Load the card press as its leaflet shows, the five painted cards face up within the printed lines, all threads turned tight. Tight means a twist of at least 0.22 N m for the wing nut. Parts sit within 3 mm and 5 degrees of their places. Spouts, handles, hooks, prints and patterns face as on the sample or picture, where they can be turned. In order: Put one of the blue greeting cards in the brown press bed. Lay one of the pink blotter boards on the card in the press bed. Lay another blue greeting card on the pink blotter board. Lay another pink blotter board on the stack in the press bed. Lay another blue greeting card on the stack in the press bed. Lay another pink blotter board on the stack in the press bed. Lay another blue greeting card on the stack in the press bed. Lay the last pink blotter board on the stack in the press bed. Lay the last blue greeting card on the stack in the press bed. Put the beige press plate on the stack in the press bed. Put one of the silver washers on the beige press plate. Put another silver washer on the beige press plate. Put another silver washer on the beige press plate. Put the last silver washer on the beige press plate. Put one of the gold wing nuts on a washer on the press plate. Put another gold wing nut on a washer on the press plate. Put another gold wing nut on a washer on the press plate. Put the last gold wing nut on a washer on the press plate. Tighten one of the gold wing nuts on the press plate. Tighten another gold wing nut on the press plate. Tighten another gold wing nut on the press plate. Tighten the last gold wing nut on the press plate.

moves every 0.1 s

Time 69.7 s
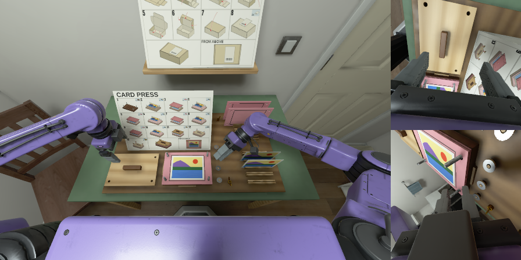C558 R526654315435561456560578520024e617595280 L425635315500600500500500600094e368572255 E500557

R547478548524473491500
R548477547524473491500
R549476546524473490500e494480514
R549475546524472490500e494483512
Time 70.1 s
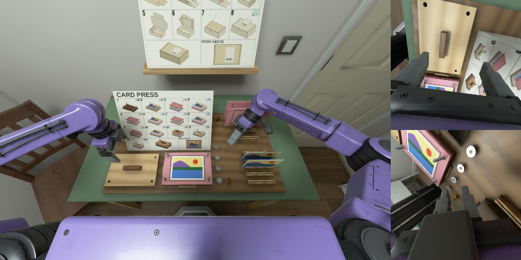C558 R542647330455579458554561557024e615588286 L425635315500600500500500600094e368572254 E500557

R550475547524472489500
R550475548524472489500
R551476550524472489500
R552478551523471489500e495490507
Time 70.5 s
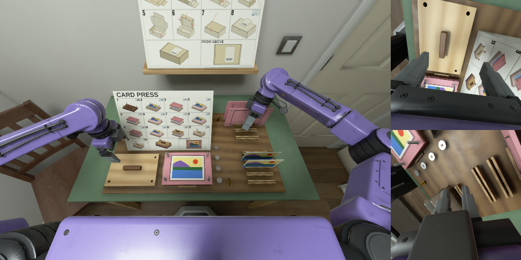C558 R559639345476593471537536585024e613583289 L425635315500600500500500600094e368572254 E500557

R551480553523471488500e494494507
R549483553523472488500e494498507
R542491549520476489500e495500504
R534502540516481491500e495505504
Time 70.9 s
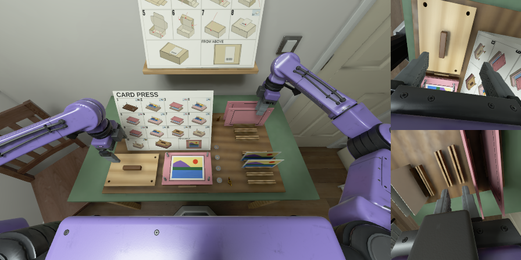C558 R575633363494599491510510599024e612581291 L425635315500600500500500600094e368572254 E500557

R522515527511487494500e496510502
R512524515e497514500
R504526506503497498500e498512499
R501521502
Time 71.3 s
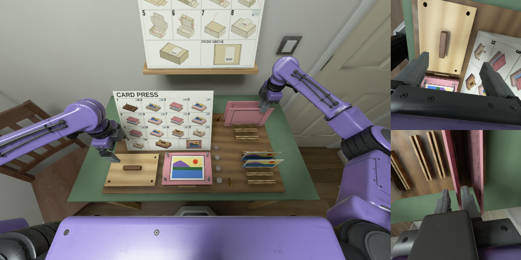C558 R581639369499600499499501600024e610585291 L425635315500600500500500600094e368572254 E500557

R500512501
hold
hold
hold
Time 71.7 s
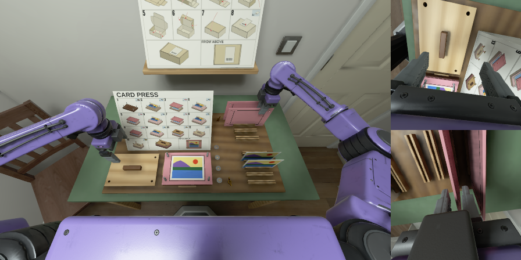C558 R581642370500600500499500600024e610586291 L425636315500600500500500600094e368572254 E500557

R500500500500500500476
hold
hold
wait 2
R500495500
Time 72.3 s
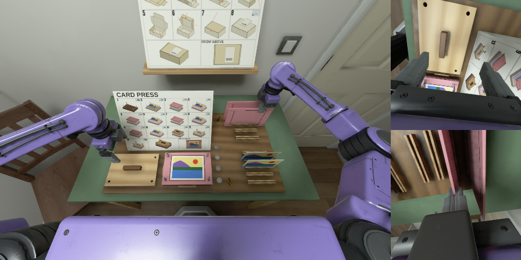C558 R581642370500600500499500600003e610586291 L425636315500600500500500600094e368572254 E500557

R500489499
R500477499
R499469497500500502500
R498466490500501508500
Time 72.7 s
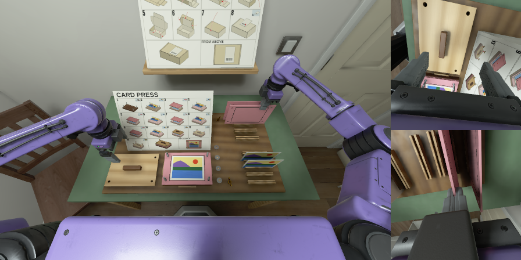C558 R580635369499600500499500600003e611583291 L425636315500600500500500600094e368572254 E500557

R495470479499503515500e520493481
R492477466499505524500e530501466
R489484455498506531500
R486488449498508536500
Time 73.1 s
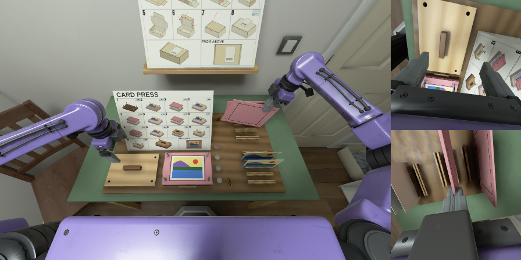C558 R578628358473596500505501600003e620582282 L425635315500600500500500600094e368572254 E500557

R483490447497510538500
R479491448497511539500
R476492450497512539500
R473493452497513538500
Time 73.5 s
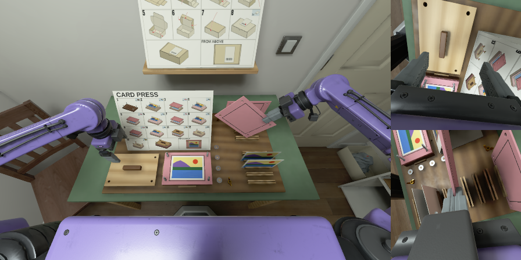C558 R571625341435576504515508599003e630580261 L425635315500600500500500600094e368572254 E500557

R471494454496514537500
R469496456495515536500
R468498458494516536500
R465501461493517534500
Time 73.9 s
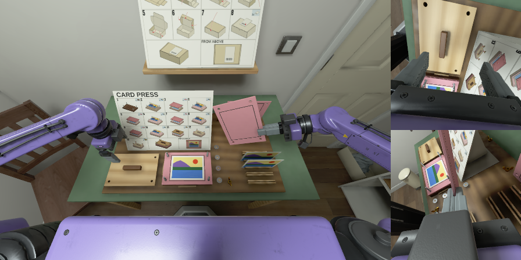C558 R560624326411543514525522594003e634574245 L425635315500600500500500600094e368572254 E500557

R464504464492518533500
R462507467491518531500
R461509470490518530500
R459511473490518528500
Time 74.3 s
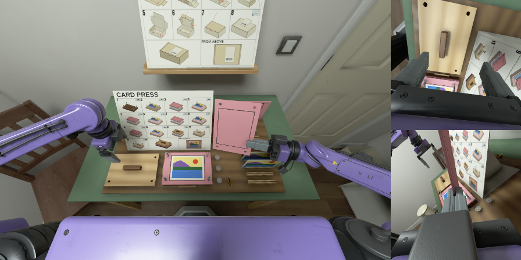C558 R547626316405512530532542585003e635572239 L425635315500600500500500600094e368572254 E500557

R458512476489519526500
R458514478488519524500
R457516480487520522500
R456518483487520521500e491546526
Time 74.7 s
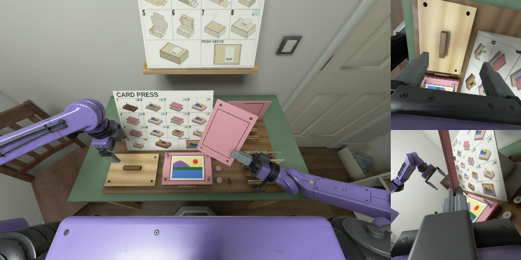C558 R533630308414491550534562570003e634580244 L425635315500600500500500600094e368572254 E500557

R454519484486521521500e485558526
R453520486485522520500e477569522
R452521487484523520500e467577516
R451521488483524519500e456583508
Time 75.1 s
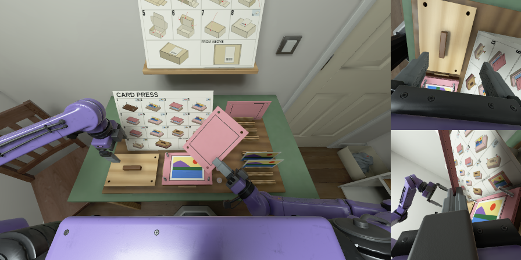C558 R517637303433482572532580550003e627601252 L425635315500600500500500600094e368572254 E500557

R450521488483524519500e445584497
R449521487483525518500
R448520487483525518500
R448518486482526518500
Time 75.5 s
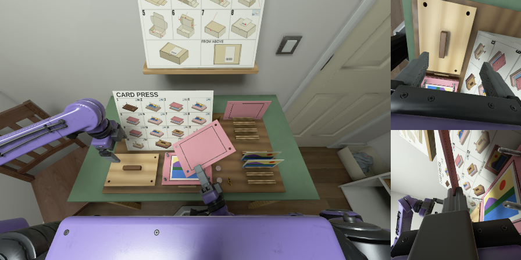C558 R500644299460486591524594525003e607629249 L425635315500600500500500600094e368572254 E500557

R448517486482526519500
R450515485483526519500
R454514485484524517500
R463514488487519514500
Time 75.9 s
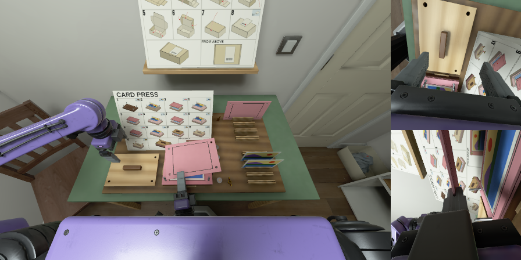C558 R484649295490499600507600501003e576644234 L425635315500600500500500600094e368572254 E500557

R474515491491513510500
R486513495495507506500
R494510498
R498506500499501501500
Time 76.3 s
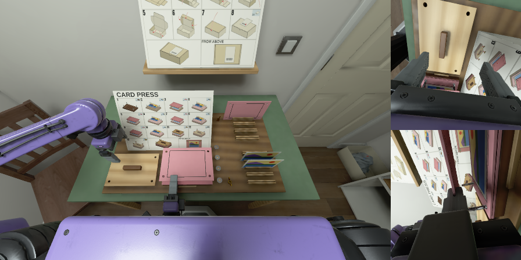C558 R479653293499505600500600495003e563644228 L425635315500600500500500600094e368572254 E500557

hold
R500501500
hold
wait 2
R500501500
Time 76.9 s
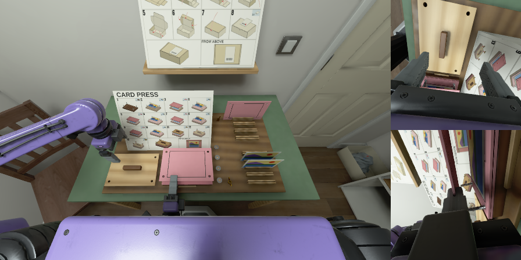C558 R479654293499506600500600494003e562644227 L425635315500600500500500600094e368572254 E500557

R500503500
R500504500
R500506500
R500507500
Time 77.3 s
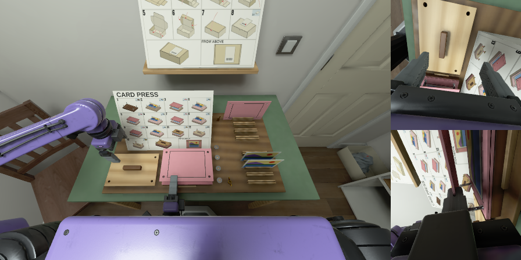C558 R479655293499505600500600495003e562644227 L425635315500600500500500600094e368572254 E500557

R500507500
R501507500499500500500
R500507500498500499500
R500508500497500499500
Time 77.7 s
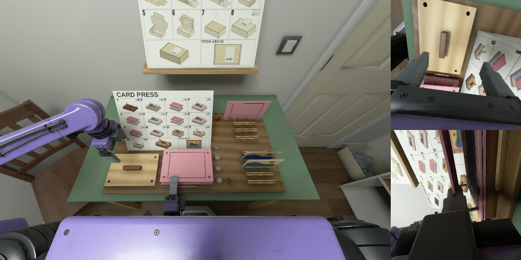C558 R479658293499506600500600494003e562644227 L425635315500600500500500600094e368572254 E500557

R500508500497500500500
R500508500497500500500
R500508500497500500500
R500507500497500500500
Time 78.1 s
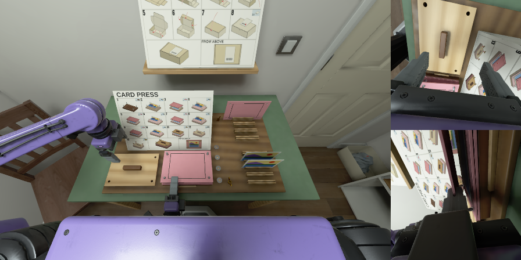C558 R479660293499510599500600490003e562644227 L425635315500600500500500600094e368572254 E500557

hold
hold
hold
hold
R500500500500500500510
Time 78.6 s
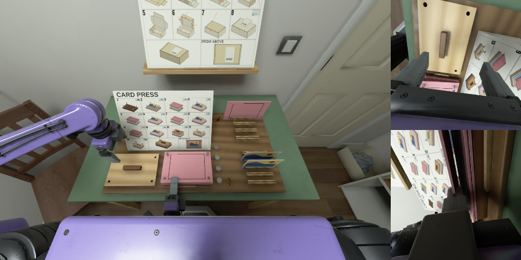C558 R479661293499512599500599488003e561644227 L425635315500600500500500600094e368572254 E500557

hold
hold
hold
R501500497
R501500494
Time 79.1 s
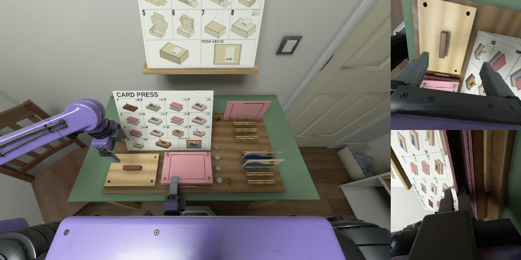C558 R479662293499512599500599488013e561644227 L425635315500600500500500600094e368572254 E500557

R501499487
R501498479
R504493479502497499511
R510487487505494498500
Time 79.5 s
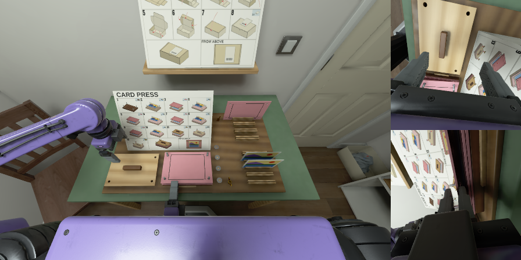C558 R479661288498512599500599488024e563644224 L425635315500600500500500600094e368572254 E500557

R520478502511489496500
R529470518516484494500
R537465529519480492500
R542463531521478490500
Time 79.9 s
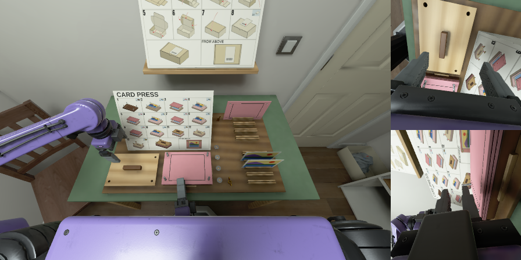C558 R487652291483497598507600504024e580643233 L425635315500600500500500600094e368572254 E500557

R546465527522476489500
R549469521522476487500
R551474513521476486500
R554481506520476485500
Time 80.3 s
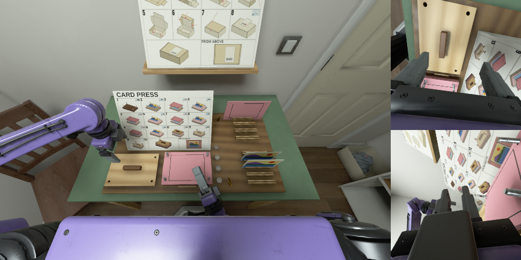C558 R503642299455479587516594531024e608628249 L425635315500600500500500600094e368572254 E500557

R556487498519477484500
R558494492518478483500
R559499488516479482500
R561504485515480482500
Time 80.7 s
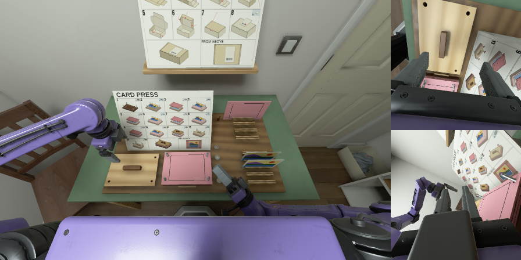C558 R522638297430474567521581554024e627603251 L425635315500600500500500600094e368572254 E500557

R563507484515481481500
R566510484515482481500
R568511486515483481500
R571512488515483481500
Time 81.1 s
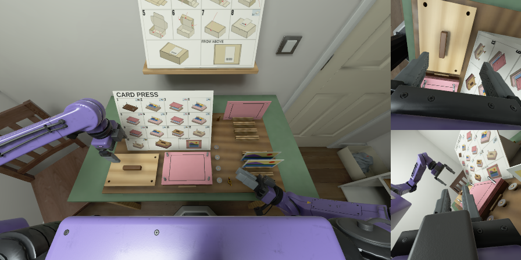C558 R543641292413482546525565572024e634583243 L425635315500600500500500600094e368572254 E500557

R572512492515483481500
R574511496516483480500
R574511502516484479500
R574510507517484479500
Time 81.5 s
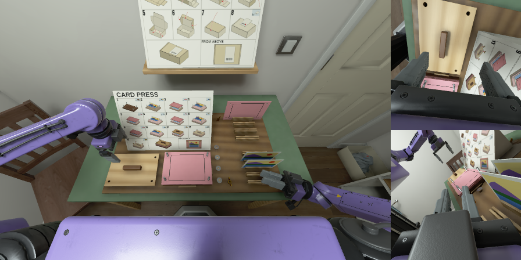C558 R567644290404496527523546586024e634573237 L425635315500600500500500600094e368572254 E500557

R572509513517485479500
R570509518518485479500
R566509524518484478500
R561511530518484477500
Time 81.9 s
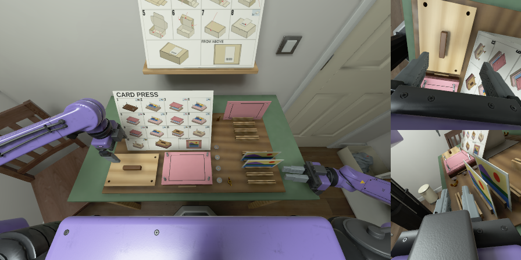C558 R590647295402516512515522596024e634573237 L425635315500600500500500600094e368572254 E500557

R549513533517485477500
R531516533515486479500
R508519527511489484500
R484521517507493490500
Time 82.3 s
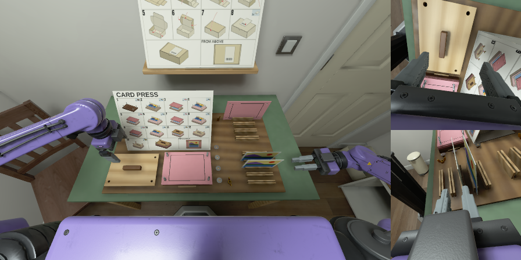C558 R603652305408538501502503600024e634577243 L425635315500600500500500600094e367572254 E500557

R469521509
R463519503
R467516501500500499500
R475512500
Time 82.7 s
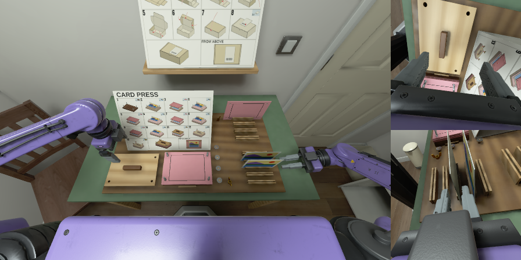C558 R593658308409542499499500600024e634579246 L425635315500600500500500600094e368572254 E500557

R485507499
R493503500
R497501500
hold
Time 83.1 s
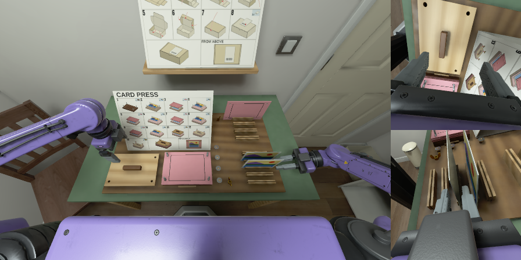C558 R589660308409542499499500600024e634580247 L425635315500600500500500600094e368572254 E500557

hold
hold
R500500500500500500476
hold
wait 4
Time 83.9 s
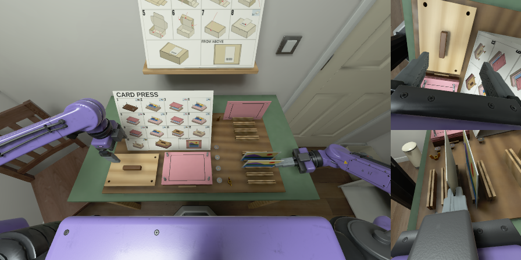C558 R588660308409542500500500600000e634580247 L425635315500600500500500600094e368572254 E500557

hold
hold
R500497498
R500492498
R500483498
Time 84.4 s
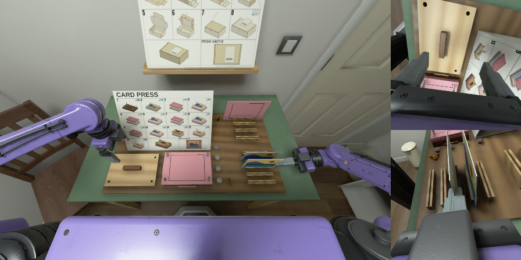C558 R588660308409542500500500600000e634579246 L425635314500600500500500600094e368572254 E500557

R499472498
R491467497496500499500
R480468496489501498500
R465474497481503496500
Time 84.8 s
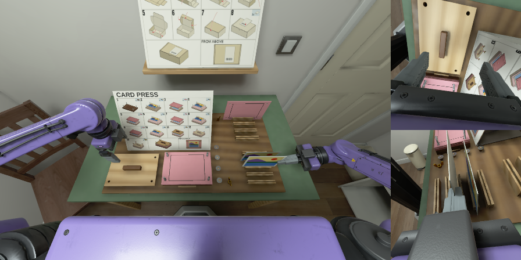C558 R586650307410543499500504600000e634575242 L425635315500600500500500600094e368572255 E500557

R450482498474505494500
R440488498469506492500
R435492499467507491500
R434493500466508490500
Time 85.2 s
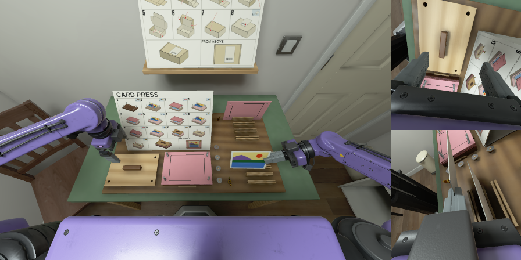C558 R568645307413549489508535593000e634575243 L425635315500600500500500600094e368572254 E500557

R433493501466509490500
R433493502466510490500
R434493503467510490500e490520539
R434493502467511489500
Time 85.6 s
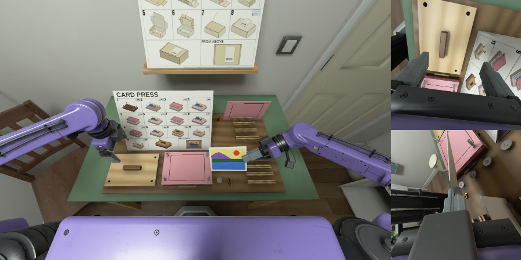C558 R546643307418552478523566572000e632581255 L425635315500600500500500600094e368572254 E500557

R434493502467511489500
R434493501468511488500
R435493500468511487500
R436493498469511487500e469510551
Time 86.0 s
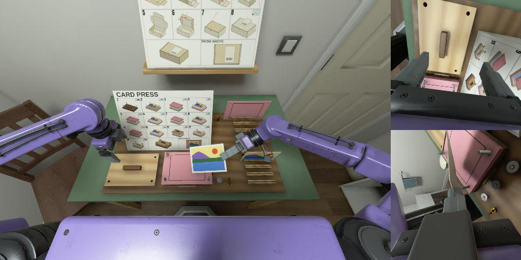C558 R524641308422553468540583540000e625586271 L425635315500600500500500600094e368572254 E500557

R437494497470511486500e464510550
R443498496473509487500
R454504496478508489500
R469510497485505493500
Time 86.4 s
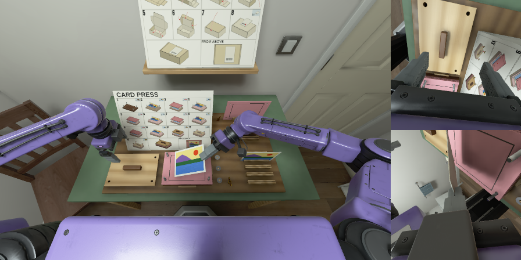C558 R504640307426553459555583508000e614589286 L425635315500600500500500600094e368572254 E500557

R484512498
R494511499497502499500
R499506499499501500500
hold
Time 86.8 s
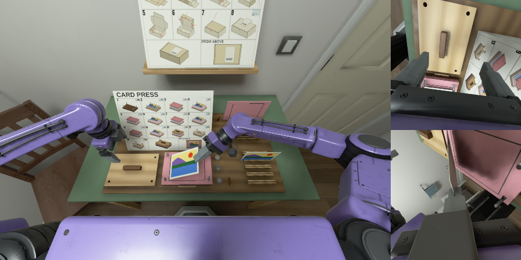C558 R500644306426552457557582501000e610591289 L425635315500600500500500600094e368572254 E500557

hold
hold
R500501501
R500503501
